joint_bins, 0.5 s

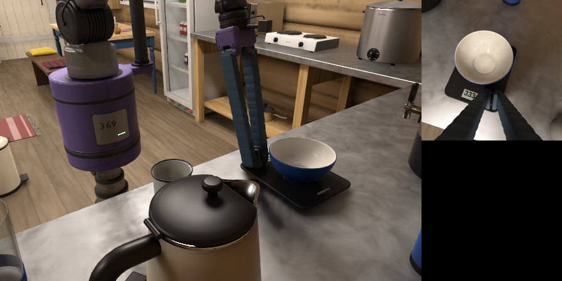R joints -15 29 120 -5 16 9, 697 163 46, 26 4 -97, 18 -98 0, 0. Torso joints 196. Camera 1178 -330 436, -72 53 -45, 59 80 0

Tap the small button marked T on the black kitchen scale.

127 102 127 133 155 123 0 128
